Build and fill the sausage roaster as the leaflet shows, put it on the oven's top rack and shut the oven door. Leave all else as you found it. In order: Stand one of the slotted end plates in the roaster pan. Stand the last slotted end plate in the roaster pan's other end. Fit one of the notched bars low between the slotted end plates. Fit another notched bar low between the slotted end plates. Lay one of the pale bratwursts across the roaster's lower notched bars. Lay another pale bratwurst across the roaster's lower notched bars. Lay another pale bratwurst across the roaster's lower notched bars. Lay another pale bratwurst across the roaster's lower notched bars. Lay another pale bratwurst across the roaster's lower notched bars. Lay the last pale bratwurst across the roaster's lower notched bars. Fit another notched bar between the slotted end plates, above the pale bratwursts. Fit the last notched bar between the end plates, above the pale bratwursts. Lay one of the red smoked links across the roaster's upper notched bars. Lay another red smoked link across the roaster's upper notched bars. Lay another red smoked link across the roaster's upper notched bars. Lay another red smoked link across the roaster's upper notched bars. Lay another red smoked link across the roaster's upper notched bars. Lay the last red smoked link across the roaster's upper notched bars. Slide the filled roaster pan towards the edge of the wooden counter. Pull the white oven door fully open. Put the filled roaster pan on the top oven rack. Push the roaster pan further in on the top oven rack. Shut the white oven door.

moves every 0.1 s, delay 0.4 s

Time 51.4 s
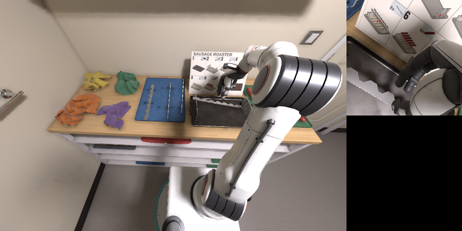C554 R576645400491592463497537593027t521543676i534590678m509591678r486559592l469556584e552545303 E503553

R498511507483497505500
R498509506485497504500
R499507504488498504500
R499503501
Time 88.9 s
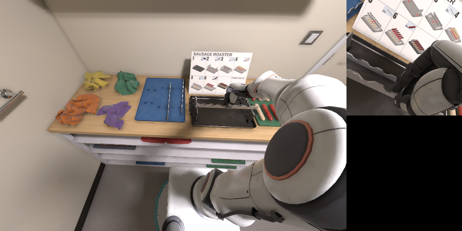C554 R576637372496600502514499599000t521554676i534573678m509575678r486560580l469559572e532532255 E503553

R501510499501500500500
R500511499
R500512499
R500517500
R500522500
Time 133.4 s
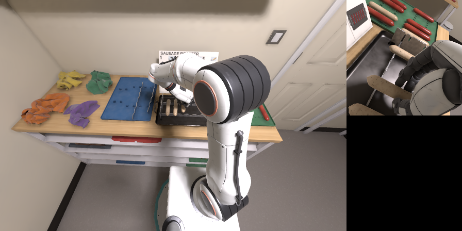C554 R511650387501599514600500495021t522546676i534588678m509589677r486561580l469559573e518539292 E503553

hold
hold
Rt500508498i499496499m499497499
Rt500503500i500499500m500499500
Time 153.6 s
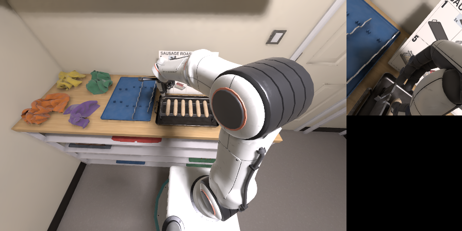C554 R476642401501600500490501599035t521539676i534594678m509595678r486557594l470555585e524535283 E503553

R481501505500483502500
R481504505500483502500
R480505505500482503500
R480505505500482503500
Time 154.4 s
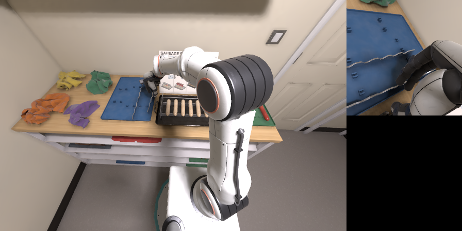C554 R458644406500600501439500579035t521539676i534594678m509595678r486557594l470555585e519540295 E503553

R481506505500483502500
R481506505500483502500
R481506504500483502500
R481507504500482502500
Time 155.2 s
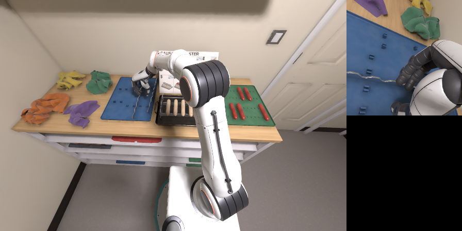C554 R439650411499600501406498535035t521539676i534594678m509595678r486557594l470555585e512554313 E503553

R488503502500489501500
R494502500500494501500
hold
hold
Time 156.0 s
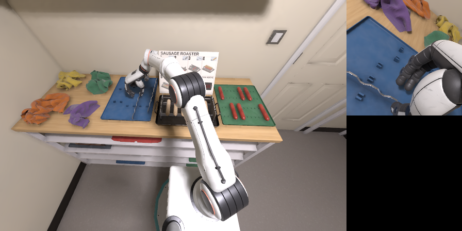C554 R429654413497600500400497504035t521539676i534594678m509595678r486557594l470555585e505568325 E503553

R501502499
R501503498t500504500i500495500m500495500
R501503498t500504500i500495500m500495500
R501502498
R501504498t500503500i500498500
R501509497500500501500i500498499m500498499r500500499l500500499
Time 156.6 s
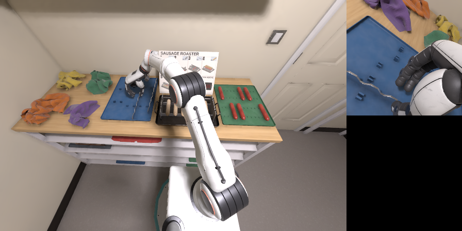C554 R429656413497600500400497505026t521542676i534589678m509590678r486557594l470555585e505569325 E503553

R501515497i501500500m499500500r499500500l500500499
R502517498t500502500i500499500m500499500r499500500
R501513499t500506498i499497499m500497499r500501497l500501498
R501507499t500501500i499501500m500501500r500500501l500500501
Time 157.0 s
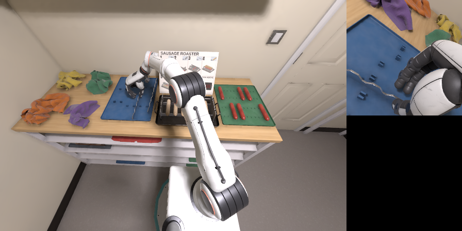C554 R429658413497600500400497505018t521546676i534585678m509586678r486557594l470555585e505569325 E503553

hold
Rm500502501r500500502
Rt500498500l501500500
Rt500501500i501498500m500497500
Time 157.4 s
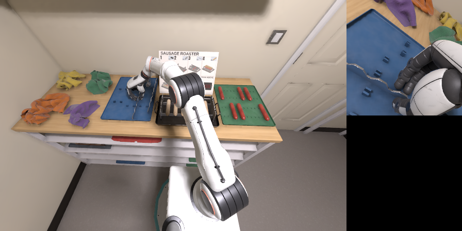C554 R429664413497600500400497505012t522550675i533583677m509584677r486557592l469556583e505570326 E503553

Rt500504501i501496501m500495500
R501499500t500503501m500495500
Rt500505500i500494500m500495500
R501500501t500506500i499493500m500494500
Ri499493500m500494500
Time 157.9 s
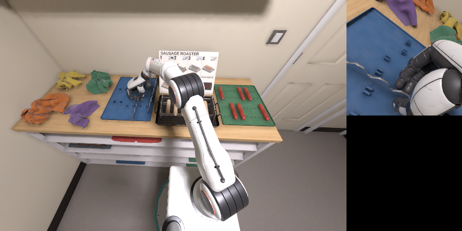C554 R429665413497600500400497505015t521548676i534585678m509584678r486557594l470555585e505570326 E503553

Rt500505500i500494500m500495500
R501500500t500504498i500497498m500498498r500500499
R501500501t500510496i499495497m500496497r500500496l500501497
Rt501516494i498493497m499494496l501500496
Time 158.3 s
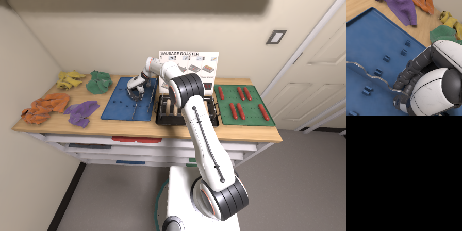C554 R429664413497600500400497505002t522554677i534578679m509578679r486557594l470555585e505571326 E503553

R501497500r500500496l501501496
R501484497i498492497m499493497r500500496l501501496
R501470493r500500496
R506460486500503500500r500501496l500501497
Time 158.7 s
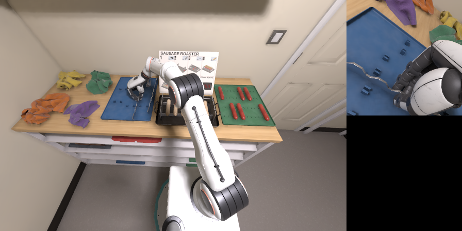C554 R429665414497600500400497505000t522555676i534576678m509576678r486557591l470556582e505571327 E503553

R513458479500507500500r500501496l500501497
R520465472500511500500
R526475466499514500500r500501496l500501497
R530480471499516499500
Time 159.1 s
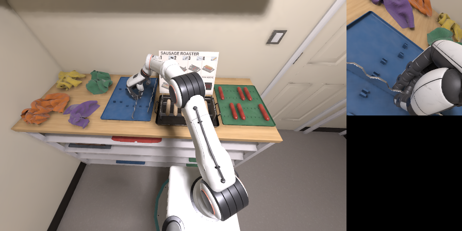C554 R430657412496600500400496505000t522555676i534575678m509576678r486557587l470557578e507565322 E503553

R533480481499517499500r499501497l500501497
R535486490499517499500
R538494495499518499500r499502499
R538499498499518498500
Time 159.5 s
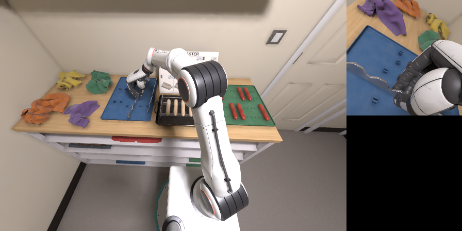C554 R439643400496600501403496524000t522555676i534575678m509576678r486558582l469559574e516546304 E503553

R539499499499518498500
R538499499499518499500
R539500499500519499500
R539501499500519498500
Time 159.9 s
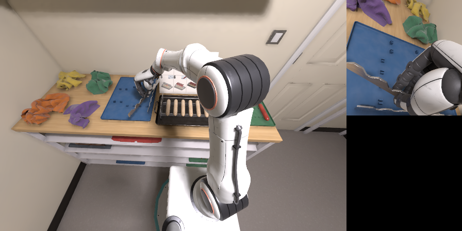C554 R456639396497600501415496553000t522555676i534575678m509576678r485560580l469559572e523538291 E503553

R539500499500518498500
R538500500500518498500
R539500500499519498500
R538500499499519498500
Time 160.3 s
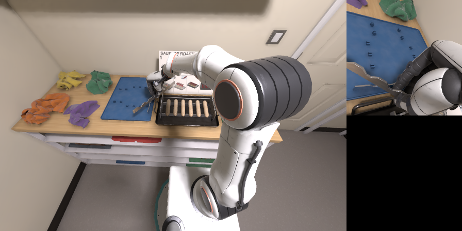C554 R471639395497600501431497572000t522555676i534575678m509576678r485560580l469559572e528535282 E503553

R539500500500519498500
R539500500500518498500
R539500500500518498500
R538500500500518498500
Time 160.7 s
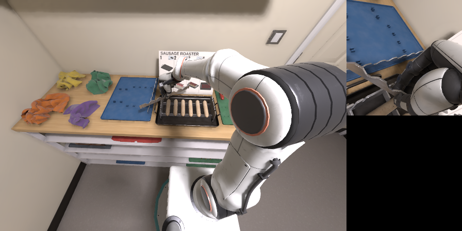C554 R490640395497600501458498591000t522555676i534575678m509576678r485560580l469559572e531533275 E503553

R538500500499518498500
R534500500499516498500
R528499500499513498500
R517499500500508498500
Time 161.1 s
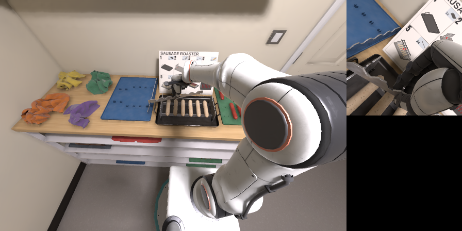C554 R506640394498600501485498599000t522555676i534575678m509576678r485560580l469559572e533532269 E503553

R507499501
hold
hold
R500499500500500499500
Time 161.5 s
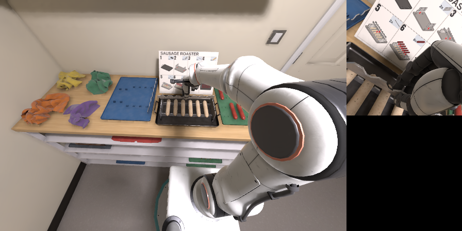C554 R517640394498600500503500600000t522555676i534575678m509576678r485560580l469559572e533532267 E503553

hold
R501500500501501499500
R501504499502501499500
R501508499503501499500
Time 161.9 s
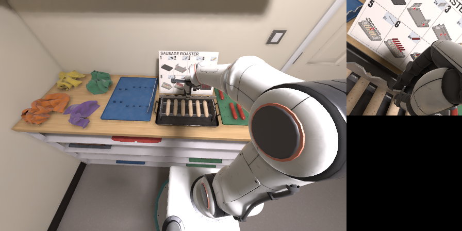C554 R518640394500600501504499600000t522555676i534575678m509576678r485560580l469559572e533532268 E503553

R500510499
R500512499501501500500
R501516499
R501518499
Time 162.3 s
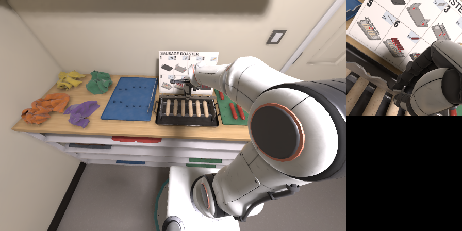C554 R518642395501600503505497600000t522555676i534575678m509576678r485560580l469559572e533532268 E503553

R501515499
R501509499
R501504499
hold
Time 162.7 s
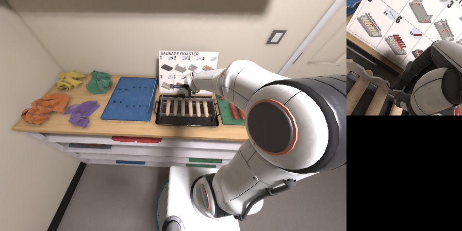C554 R518649394501600504506496600000t522555676i534575678m509576678r485560580l469559572e533532271 E503553

hold
Rt501509498i499496499m500496498
R501500500t500502500i500499500m500499500
R501499500t500499500i500501500m500501500
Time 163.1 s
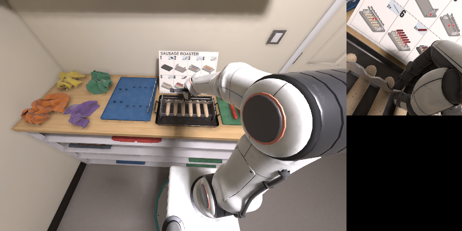C554 R518652395501600504506496600000t522555676i534575678m509576678r485560580l469559572e533533273 E503553

R501499499t500499500i500502500m500502500
Rt500499499m500502499
R500496499t500498500i500503500m500503500
R500483500t500493500i500508500m500507500r500499502l501498503
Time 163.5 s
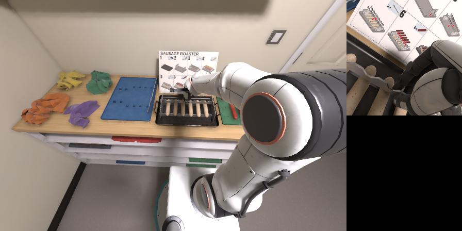C554 R518652395501600504506496600001t522554677i534576678m509577678r485560580l469559572e533533273 E503553

R498471501500498500500t500494500m500507500r500499505l500498505
R489475505499492499500t500497500r501496507l501496505
R479487510498486499500r500498508l501498507
R474495513497483498500r500499506l501500505
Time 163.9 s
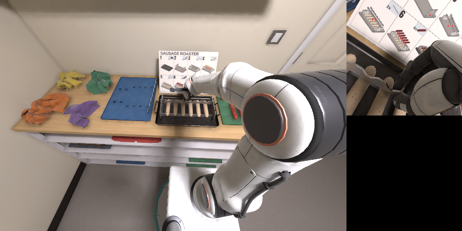C554 R518647395501600504506496600013t521549677i534582678m509583678r485559581l469558574e533532271 E503553

R474498513497483498500r500501505l500501504
R473499513498483499500r500500503l501500503
R473499513498483499500r500500503
R474499513498483499500
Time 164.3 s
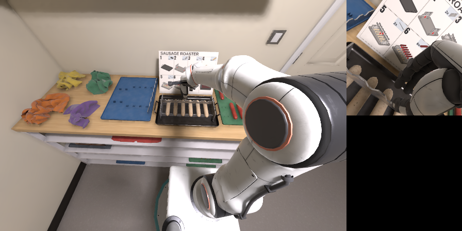C554 R511642398503600502489499599017t522547677i534585678m509586678r486557590l469556581e532533273 E503553

R474499512498483500500l500500501
R474499512497483500500
R473499513497483499500
R474499513498483499500
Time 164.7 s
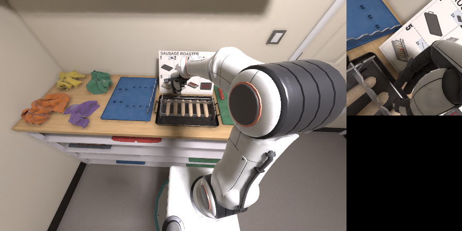C554 R499642404507600499463504593017t522547677i534585678m509586678r486557594l470555584e530535283 E503553

R474499512498483499500
R474499512498483499500
R474500512498483499500
R475500512498484500500
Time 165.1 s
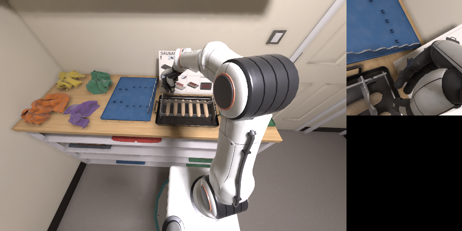C554 R487641410511599497440509580017t522547677i534585678m509586678r486557594l470555585e527539294 E503553

R475500512497484499500
R475502512497483499500
R476504511498483499500
R478508510498483499500
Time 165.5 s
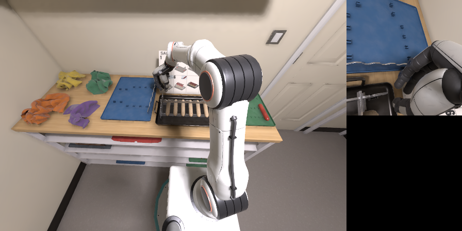C554 R476641416515599496422514561017t522547677i534585678m509586678r486557594l470555585e522546305 E503553

R479512510498483499500
R481517509497484499500
R482518508497484499500
R485516506498487499500
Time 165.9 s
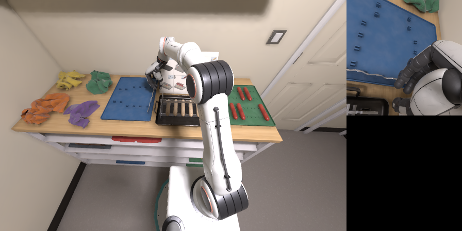C554 R465643421519598497409519537017t522547677i534585678m509586678r486557594l470555585e516557318 E503553

R489512505499490499500
R495505502500495500500
R499501500
hold
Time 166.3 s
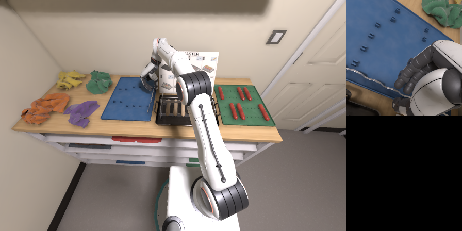C554 R457651425522597497404522514017t522547677i534585678m509586678r486557594l470555585e510573329 E503553

R501499499500500500500
hold
hold
R500511498
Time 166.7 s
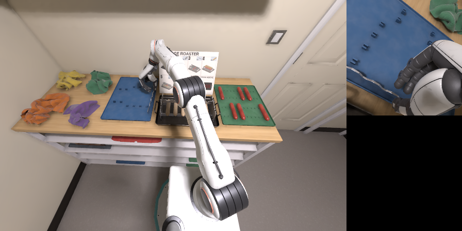C554 R455653426523597498403523509017t522547677i534585678m509586678r486557594l470555585e509577332 E503553

R500522498
R500524498
R501519498
R501509499500499501500
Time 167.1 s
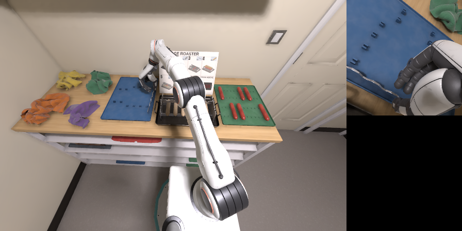C554 R455655426523597498403523509017t522547677i534585678m509586678r486557594l470555585e508577332 E503553

R501502499
hold
hold
hold
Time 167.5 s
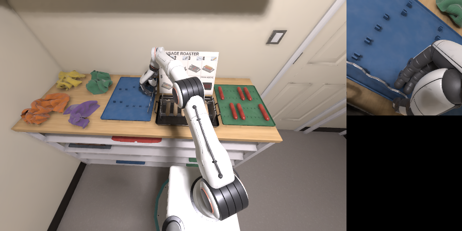C554 R455664425523597498403523509017t522547677i534585678m509586678r486557594l470555585e508579333 E503553

hold
R502498499
hold
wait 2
R500499499t500506500i500494500m500495500
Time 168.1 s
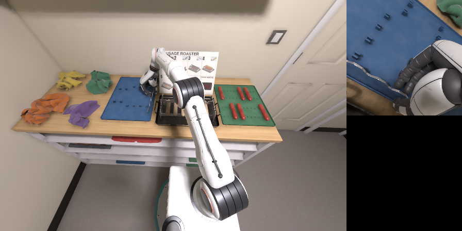C554 R455664425522597498403522508017t522547677i534585678m509586678r486557594l470555585e508579333 E503553

hold
R500499499t500506499i499493499m500495500
R500498499t500505500i499493500m500495500
R499499499t500504500i500494500m500495500
Rt500499500i500500499m500495500
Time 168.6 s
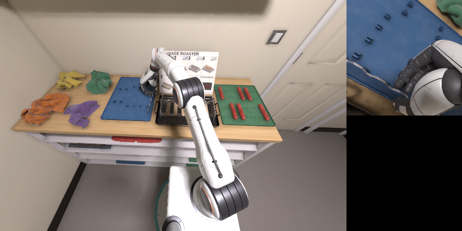C554 R455664426522597498403522508007t522553677i534580679m509581678r486557594l470555585e508579333 E503553

R500499500t500503499i500496499m500499500
R500499500t501509497i499494498m500498498r500500498l501500498
R500499499t501515495i498491497m500496497r500500496l501500496
R499498499t501518494i497491497m500494497r500500496
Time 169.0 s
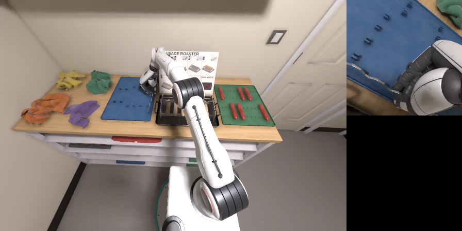C554 R454663426522597498403522508002t521553677i534576679m509577678r486557594l470555585e508579333 E503553

R499493499501500502500i498492497m499494497r500500496l501501496
R500487500501500504500t502516495r500500496l501501496
R500487500500499506500r500500496
R499491499500498509500r500501496l500501497
